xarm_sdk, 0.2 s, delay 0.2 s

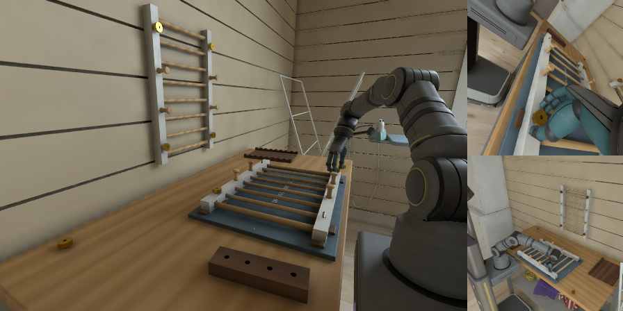R 248 -403 64, -6 -12 -99, 43 89 -13, 36, tips 13 15 104, 20 64 105, 5 64 106. Base. Camera 216 474 309, 45 -86 -24, -89 -46 0
arm.set_servo_cartesian([248.4, -403.4, 63.9, -172.5, 0.1, 154.2])
arm.set_gripper_position(378)
arm.move_thumb(12.5, 15.2, 104.4)
arm.move_index(20.2, 63.7, 105.1)
arm.move_middle(4.9, 63.5, 105.6)
base.move(0.0, 0.0, 0.0)

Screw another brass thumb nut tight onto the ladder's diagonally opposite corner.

arm.set_servo_cartesian([249.6, -402.6, 61.8, -173.0, -0.3, 194.5])
arm.set_gripper_position(379)
arm.move_thumb(12.7, 15.1, 104.4)
arm.move_index(20.2, 63.8, 105.1)
arm.move_middle(4.9, 64.3, 105.6)
